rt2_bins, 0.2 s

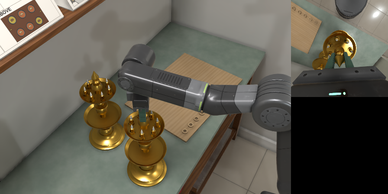R 610 -76 1137, 0 0 -100, -28 96 0, 28. Base. Camera 346 550 1912, 26 -65 -72, -94 -34 -4

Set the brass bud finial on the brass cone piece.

0 128 128 128 128 128 128 156 128 128 128
